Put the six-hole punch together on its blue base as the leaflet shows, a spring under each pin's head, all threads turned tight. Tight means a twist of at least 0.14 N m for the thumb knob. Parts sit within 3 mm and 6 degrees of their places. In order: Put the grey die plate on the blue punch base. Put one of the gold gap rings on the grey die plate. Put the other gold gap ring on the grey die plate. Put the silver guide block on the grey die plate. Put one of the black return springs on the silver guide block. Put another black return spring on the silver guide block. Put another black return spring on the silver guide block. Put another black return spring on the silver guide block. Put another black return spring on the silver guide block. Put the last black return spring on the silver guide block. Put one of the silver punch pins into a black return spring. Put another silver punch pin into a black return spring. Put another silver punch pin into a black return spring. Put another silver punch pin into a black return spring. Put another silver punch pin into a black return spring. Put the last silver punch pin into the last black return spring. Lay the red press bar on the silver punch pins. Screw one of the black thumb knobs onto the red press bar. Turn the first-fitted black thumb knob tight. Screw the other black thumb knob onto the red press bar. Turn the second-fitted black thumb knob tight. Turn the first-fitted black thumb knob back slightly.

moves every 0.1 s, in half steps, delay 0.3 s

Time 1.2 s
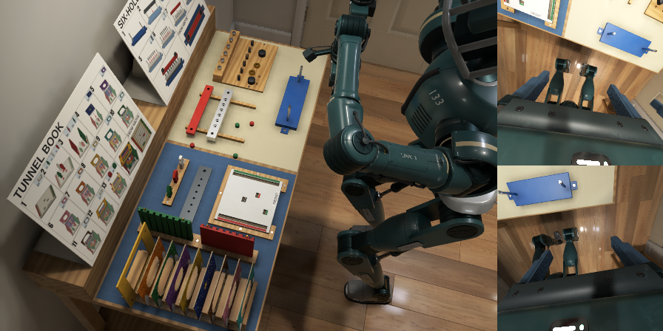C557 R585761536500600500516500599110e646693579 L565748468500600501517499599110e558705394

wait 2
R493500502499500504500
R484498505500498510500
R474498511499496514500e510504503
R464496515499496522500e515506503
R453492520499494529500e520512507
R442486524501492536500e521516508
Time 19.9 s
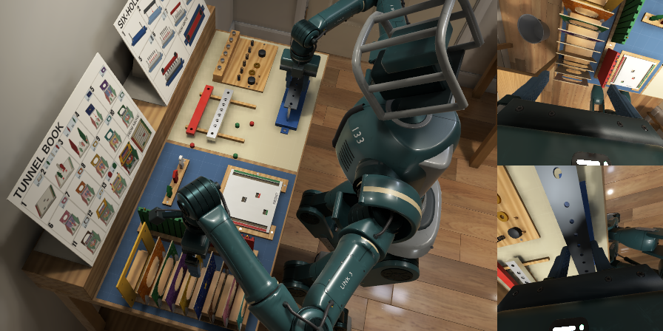C557 R548797516501600500597499475040e609736559 L486748358500600501526499597110e532724308

R502498497
hold
hold
R501498498
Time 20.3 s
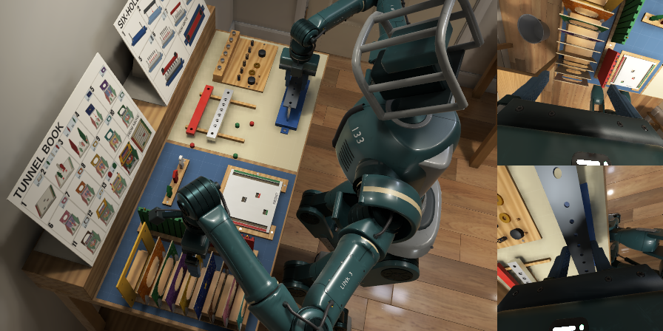C557 R547797516501600500597499475040e609736559 L486748358500600501526499597110e532724308

hold
hold
R497498498
R495498496
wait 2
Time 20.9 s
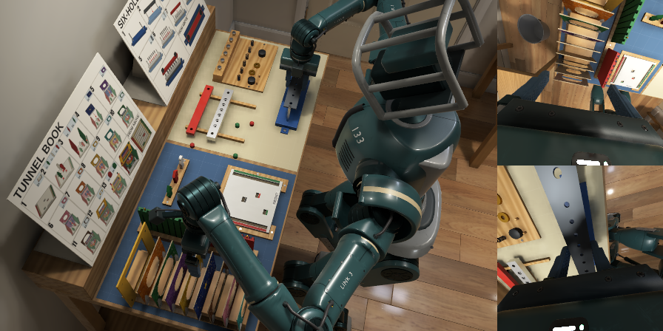C557 R548797516501600500597499475040e608737559 L486748358500600501526499597110e532724308

R502498501
R505498504
R506498505
R506498505
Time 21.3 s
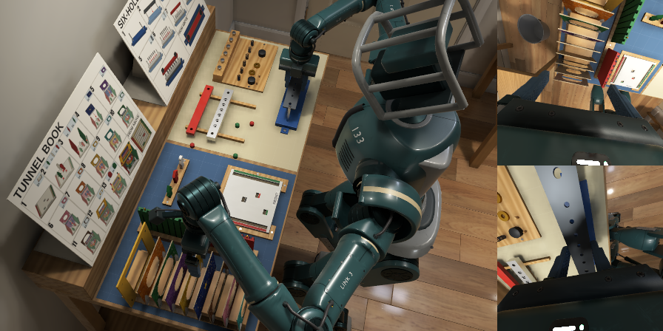C557 R547797515501600500597499475040e608737559 L486748358500600501526499597110e532724308

hold
R498500499
hold
R497498498
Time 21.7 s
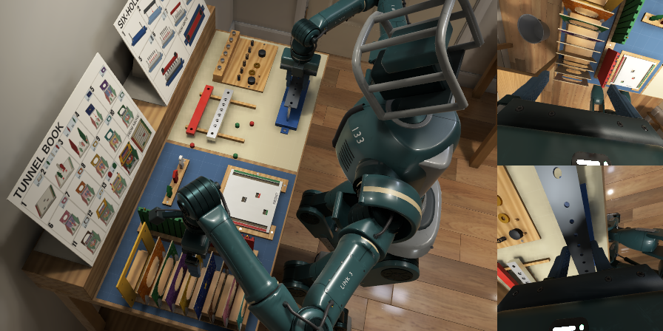C557 R548797516501600500597499475040e609736559 L486748358500600501526499597110e532724308

R497498498
hold
hold
hold
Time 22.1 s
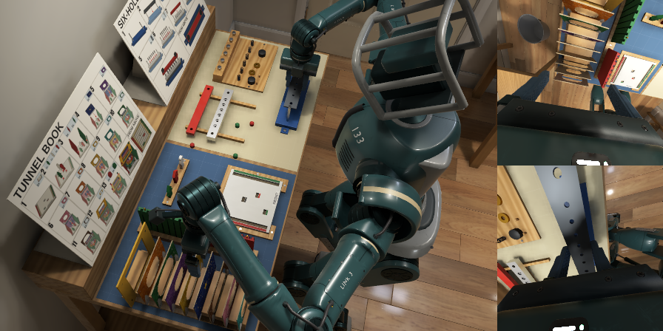C557 R548797516501600500597499475040e609737559 L486748358500600501526499597110e532724308

R499498502
R496498505
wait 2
R501498498
R504498495
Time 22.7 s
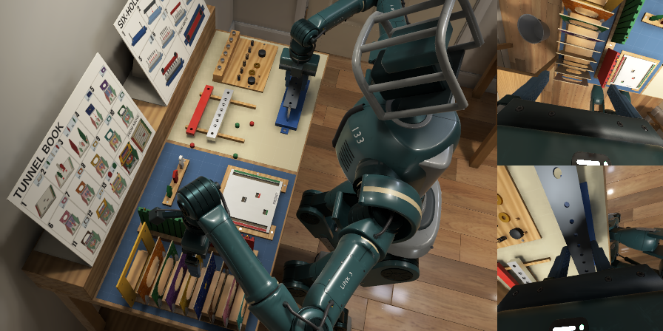C557 R547797516501600500597499475040e608737559 L486748358500600501526499597110e532724308

R505498494
R505498494
R502498497
R499498502
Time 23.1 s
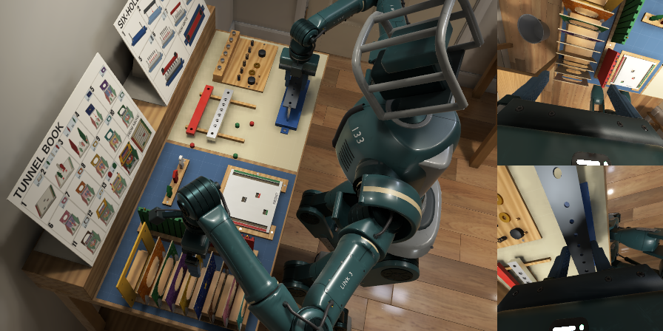C557 R547797516501600500597499475040e608737559 L486748358500600501526499597110e532724308

R498498503
R498498503
hold
hold
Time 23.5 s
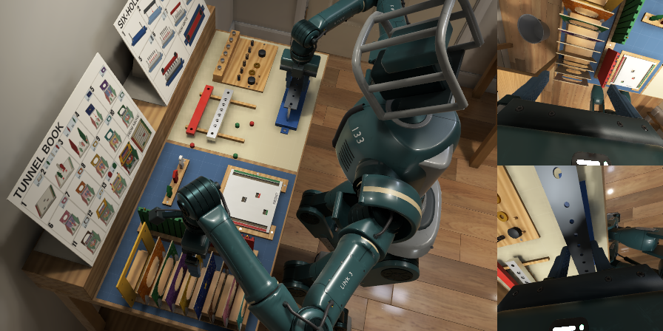C557 R548797515501600500597499475040e608737559 L486748358500600501526499597110e532724308

hold
R500492500496500502500
R500486500492500501500
R500480503488500503500
R500478503486500505500
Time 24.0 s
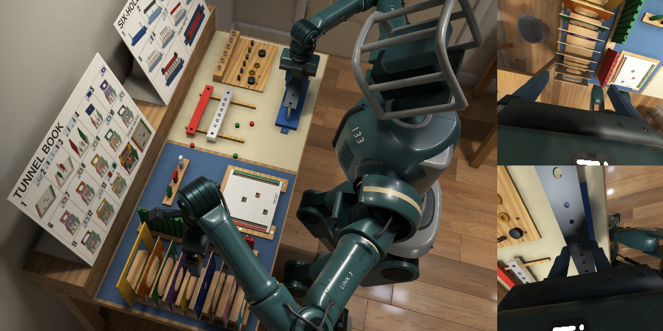C557 R548797516501600500597499475040e608737559 L486748358500600501526499597110e532724308

R500478500486500505500
R498480496488500503500
R495486486
R495492479
